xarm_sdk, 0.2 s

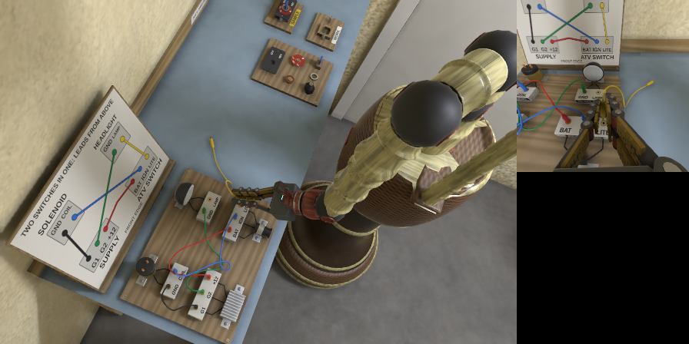R 425 364 993, 80 10 -59, 13 -99 2, 9. Base. Camera 368 780 2127, 3 -41 -91, -90 -40 15
arm.set_servo_cartesian([424.6, 363.9, 992.9, 178.5, -54.1, 8.8])
arm.set_gripper_position(56)
base.move(0.0, 0.0, 0.0)

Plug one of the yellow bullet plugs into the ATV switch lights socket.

arm.set_servo_cartesian([424.4, 364.1, 990.2, 177.5, -54.7, 9.8])
arm.set_gripper_position(0)
base.move(0.1, 0.0, 0.0)
